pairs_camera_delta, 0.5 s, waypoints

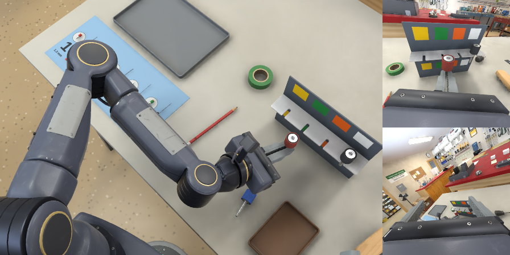R 221 157 417, 10 -88 47, 92 27 30, 110. L 197 44 807, 82 -26 51, 48 79 -38, 5. Camera 1623, -4 -41 -91

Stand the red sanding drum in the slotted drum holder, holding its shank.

R: rotation rx=+0.1 ry=+0.0 rz=-0.1 | L: position x=+6 y=-3 z=+1 rotation rx=-0.1 ry=+0.0 rz=-0.3 grip=-5
